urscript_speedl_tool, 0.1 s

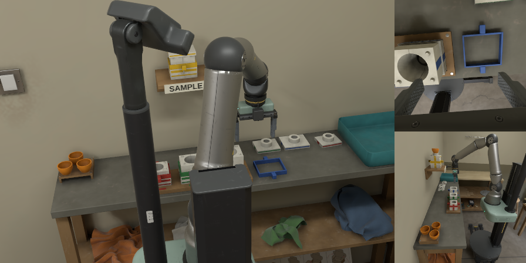R 147 783 1359, -1 100 0, 99 1 15, 110. Base. Camera 936, -3 49 87, 100 6 0

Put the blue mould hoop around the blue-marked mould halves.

speedl(in_tool([0.012, 0.140, 0.203, 0.00, 0.00, 0.00]), a=5)
rq_move(1)
set_base([0.000, 0.000, 0.00])
